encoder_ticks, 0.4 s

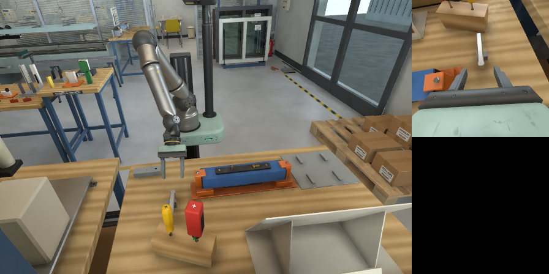R joints 61 26 57 137 -143 23 -52, 530 -74 89, 71 -6 -70, -9 -100 0, 62. Torso joints 482. Base. Camera 1235 -1 716, -83 8 -54, 12 99 -4
2742,2346,2700,3607,426,2314,1458,62,482,0,0,2048

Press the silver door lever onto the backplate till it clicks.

2709,2376,2667,3582,432,2318,1433,42,482,0,0,2048
